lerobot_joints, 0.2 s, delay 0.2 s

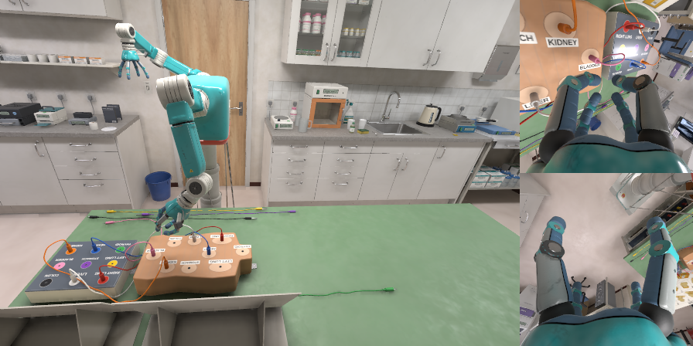R joints 104 45 -53 91 113 -115 -13, 391 -125 1450, 0 0 -100, 0 100 0, 126, tips 0 -73 123, 72 0 123, 0 72 123, -72 0 123. L joints -14 115 -90 99 75 54 -110, 79 685 1062, 63 1 -78, 48 79 40, 27, tips 0 20 123, 20 0 123, 0 -20 123, -20 0 123. Torso joints 668. Base. Camera -167 1350 1625, -10 -88 -47, -99 9 5
{"right_j1.pos": 104.1, "right_j2.pos": 44.8, "right_j3.pos": -53.4, "right_j4.pos": 90.6, "right_j5.pos": 112.9, "right_j6.pos": -115.3, "right_j7.pos": -13.2, "right_grip.pos": 100, "right_thumb_x.pos": 0.0, "right_thumb_y.pos": -72.6, "right_thumb_z.pos": 123.2, "right_index_x.pos": 72.4, "right_index_y.pos": 0.0, "right_index_z.pos": 123.3, "right_middle_x.pos": 0.0, "right_middle_y.pos": 72.4, "right_middle_z.pos": 123.3, "right_ring_x.pos": -72.4, "right_ring_y.pos": 0.0, "right_ring_z.pos": 123.3, "left_j1.pos": -13.6, "left_j2.pos": 114.8, "left_j3.pos": -89.9, "left_j4.pos": 99.1, "left_j5.pos": 75.4, "left_j6.pos": 53.7, "left_j7.pos": -109.8, "left_grip.pos": 21, "left_thumb_x.pos": 0.0, "left_thumb_y.pos": 19.8, "left_thumb_z.pos": 122.9, "left_index_x.pos": 19.9, "left_index_y.pos": 0.0, "left_index_z.pos": 123.3, "left_middle_x.pos": 0.0, "left_middle_y.pos": -20.2, "left_middle_z.pos": 123.2, "left_ring_x.pos": -20.1, "left_ring_y.pos": 0.0, "left_ring_z.pos": 123.2, "t1.pos": 667.7, "forward.pos": 0.0, "left.pos": 0.0, "turn_left.pos": 0.0}

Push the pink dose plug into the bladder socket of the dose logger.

{"right_j1.pos": 104.2, "right_j2.pos": 45.0, "right_j3.pos": -53.2, "right_j4.pos": 91.1, "right_j5.pos": 113.2, "right_j6.pos": -115.2, "right_j7.pos": -12.8, "right_grip.pos": 100, "right_thumb_x.pos": 0.0, "right_thumb_y.pos": -72.5, "right_thumb_z.pos": 123.2, "right_index_x.pos": 72.3, "right_index_y.pos": 0.0, "right_index_z.pos": 123.3, "right_middle_x.pos": 0.0, "right_middle_y.pos": 72.3, "right_middle_z.pos": 123.3, "right_ring_x.pos": -72.3, "right_ring_y.pos": 0.0, "right_ring_z.pos": 123.3, "left_j1.pos": -13.7, "left_j2.pos": 114.7, "left_j3.pos": -90.1, "left_j4.pos": 99.0, "left_j5.pos": 75.5, "left_j6.pos": 54.1, "left_j7.pos": -109.9, "left_grip.pos": 21, "left_thumb_x.pos": 0.0, "left_thumb_y.pos": 20.3, "left_thumb_z.pos": 122.8, "left_index_x.pos": 19.8, "left_index_y.pos": 0.0, "left_index_z.pos": 123.4, "left_middle_x.pos": 0.0, "left_middle_y.pos": -20.5, "left_middle_z.pos": 123.0, "left_ring_x.pos": -19.5, "left_ring_y.pos": 0.0, "left_ring_z.pos": 123.2, "t1.pos": 667.6, "forward.pos": 82.9, "left.pos": 0.0, "turn_left.pos": 0.0}
